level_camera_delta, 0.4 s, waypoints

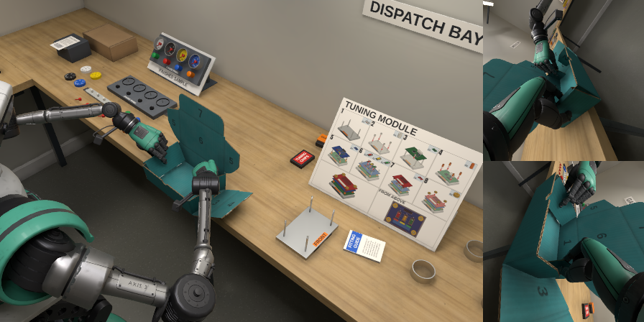R -97 961 926, 33 87 37, -51 -17 85, 0, tips 15 43 124, 16 54 126, 7 45 63, -10 43 56, -22 42 51. L -270 951 1033, 40 91 10, -71 24 66, 9, tips 15 -30 124, 16 -65 126, 6 -43 68, -10 -41 61, -22 -40 56. Base. Camera 1886, 0 68 73, 100 0 0

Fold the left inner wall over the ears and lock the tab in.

R501503500500500500501t511531484i509464478r500499501l500500500 L501500501498500497491t502474491i503523491m500500499r500501499l501500500 B500500500
